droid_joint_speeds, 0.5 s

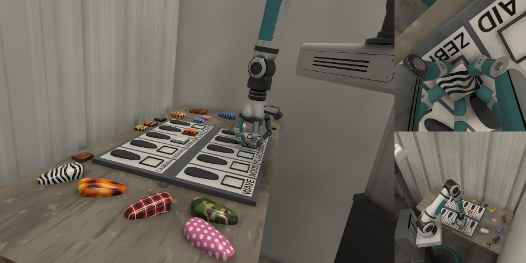R joints -34 47 128 2 5 -24, 357 202 35, 0 0 -100, 57 82 0, 45, tips 0 -31 147, 28 -9 147, 18 24 147, -18 24 146, -29 -10 146. Torso joints 866. Base. Camera -425 639 330, 91 -28 -31, -26 -96 9

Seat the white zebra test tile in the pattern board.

[0.00, -0.01, 0.00, 0.00, 0.01, 0.00, 0.69, 0.000, -0.013, 0.002, 0.013, -0.003, 0.003, 0.005, 0.012, 0.002, -0.004, 0.010, 0.002, -0.012, -0.003, 0.003, 0.000, 0.000, 0.000, 0.000]
